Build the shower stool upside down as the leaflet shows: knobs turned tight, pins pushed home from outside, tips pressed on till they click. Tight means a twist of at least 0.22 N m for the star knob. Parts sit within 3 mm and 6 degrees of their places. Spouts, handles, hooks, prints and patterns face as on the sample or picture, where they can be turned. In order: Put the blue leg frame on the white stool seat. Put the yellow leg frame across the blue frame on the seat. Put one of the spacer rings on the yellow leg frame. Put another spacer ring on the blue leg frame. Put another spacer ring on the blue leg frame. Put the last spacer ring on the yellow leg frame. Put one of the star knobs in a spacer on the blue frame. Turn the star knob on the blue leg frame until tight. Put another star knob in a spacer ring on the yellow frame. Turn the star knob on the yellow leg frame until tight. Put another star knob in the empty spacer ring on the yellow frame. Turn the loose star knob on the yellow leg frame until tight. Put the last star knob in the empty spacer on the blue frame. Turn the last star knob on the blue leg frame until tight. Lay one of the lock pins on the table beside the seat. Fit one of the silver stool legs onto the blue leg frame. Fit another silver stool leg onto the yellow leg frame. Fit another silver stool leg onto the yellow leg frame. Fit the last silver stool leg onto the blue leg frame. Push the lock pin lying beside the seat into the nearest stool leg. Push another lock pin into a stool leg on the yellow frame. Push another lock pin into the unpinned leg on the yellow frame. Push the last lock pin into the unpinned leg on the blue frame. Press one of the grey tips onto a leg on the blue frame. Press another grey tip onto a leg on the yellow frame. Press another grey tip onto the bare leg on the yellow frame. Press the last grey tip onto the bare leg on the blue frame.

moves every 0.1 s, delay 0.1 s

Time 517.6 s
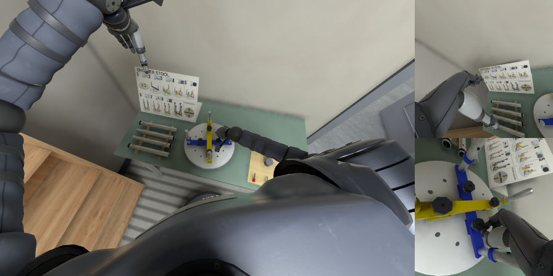C562 R520688346523597503436513576000t516554620i515563625m506543572r490540563l479539558e590617284 L443571361500600500535500406096t515512623i521394624m504394625r487393622l472396602e396552287 E480562

R500501499i500495500l500500501
hold
Ri501494500
Ri501492500
R501502500i501491499
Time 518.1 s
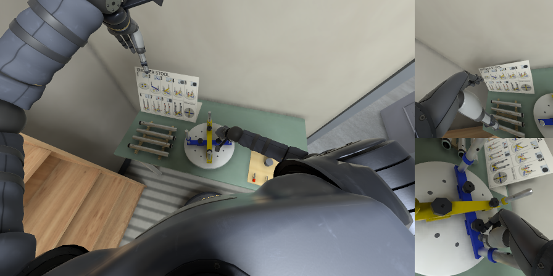C562 R520688346523597503436513576000t515543625i515563627m506543575r490540566l479539560e590616284 L444571361500600500535500406096t515512623i521394624m504394625r487393622l472396602e396552287 E480562

R501502499i502489499
Rt501509496i503483495m500500499l500500499
R500501498t504532482i508462480m500500497r500500498l500501498
R500501498t508547464i513450460r500500497l501500497
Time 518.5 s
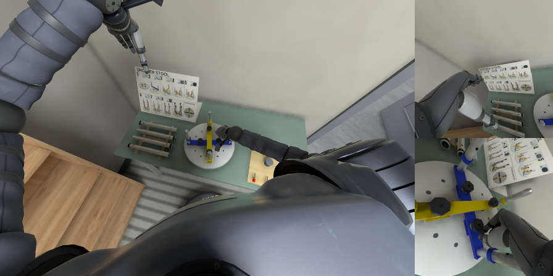C562 R520688347523597503436513576000t516545624i516555626m506543574r490540566l478539559e590616284 L443571361500600500535500406096t515512623i521394624m504394625r487393622l472396602e396552287 E480562

Rt510551457i514450453m500500497r500500497l501501497
R500502500t510550458i514449454m500500497r500500497
R499502501t511546461m500500497r500500497l501501498
R499502502m500500497r500500497l500500498
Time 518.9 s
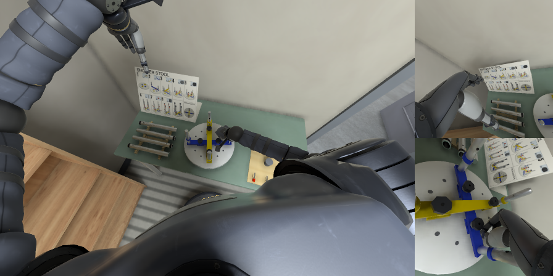C562 R520687347523597503436513576000t514554620i516559626m506544570r490540562l479540556e590616285 L443571361500600500535500406096t515512623i521394624m504394625r487393622l472396602e396552287 E480562

R500501501t511541463m500500497r500500497l500500498
Rm500500497r500501497l500500498
Rm500500497r500501497l500501498
Rt510540464m500500497l500501498
